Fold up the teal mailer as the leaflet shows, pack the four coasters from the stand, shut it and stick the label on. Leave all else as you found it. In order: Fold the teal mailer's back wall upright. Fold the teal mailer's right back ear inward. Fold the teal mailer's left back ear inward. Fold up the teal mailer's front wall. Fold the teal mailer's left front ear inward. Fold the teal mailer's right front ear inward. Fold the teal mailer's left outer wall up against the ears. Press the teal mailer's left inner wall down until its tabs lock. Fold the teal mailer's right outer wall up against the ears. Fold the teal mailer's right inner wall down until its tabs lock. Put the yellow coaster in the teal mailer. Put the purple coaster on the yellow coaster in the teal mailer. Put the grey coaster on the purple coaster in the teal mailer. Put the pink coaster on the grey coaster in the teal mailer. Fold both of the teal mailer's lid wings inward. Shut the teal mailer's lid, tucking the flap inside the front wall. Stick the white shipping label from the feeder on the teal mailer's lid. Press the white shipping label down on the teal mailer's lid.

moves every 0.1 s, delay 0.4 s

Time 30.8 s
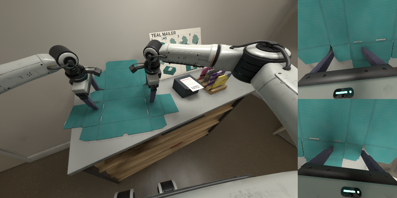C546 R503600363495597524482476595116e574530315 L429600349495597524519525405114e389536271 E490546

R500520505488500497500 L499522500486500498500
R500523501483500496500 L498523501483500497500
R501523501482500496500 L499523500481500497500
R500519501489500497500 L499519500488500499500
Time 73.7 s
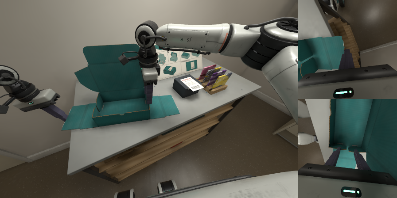C546 R501586338500600501482499598057e572519313 L401607319519598503403519483000e372537244 E490546

R501509502499500500500 L524475506501500491500e501492501
L527479506502500484500
L519487505502500488500
L508496503501500495500
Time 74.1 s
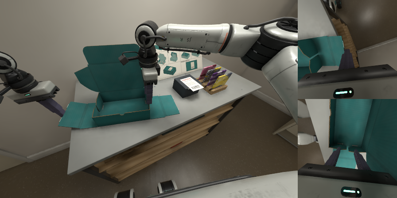C546 R501586338500600501483499598057e572519313 L403597319512599502402512482000e373533246 E490546

hold
hold
L501500501500500499540
L501500501500500499540
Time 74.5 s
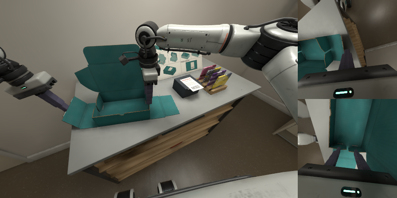C546 R501586338500600501483499598057e572519313 L411589321526596505405527483000e373532246 E490546

L501501501500500500540
L501501501500500500540
L501501501500500500540
L501501501500500500526
